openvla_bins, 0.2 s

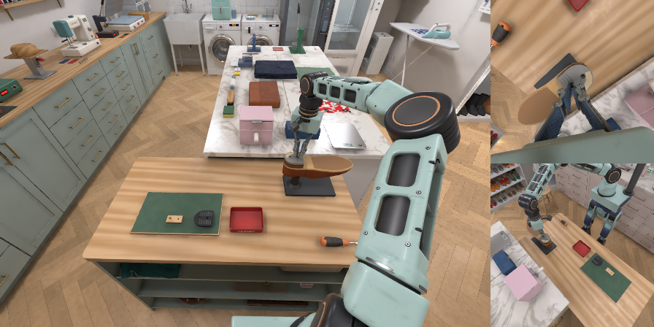R 212 -41 853, 1 72 69, -89 -31 33, 8. Base. Camera 765, 0 -72 -69

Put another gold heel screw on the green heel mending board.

128 129 129 128 126 127 0 128 128 128
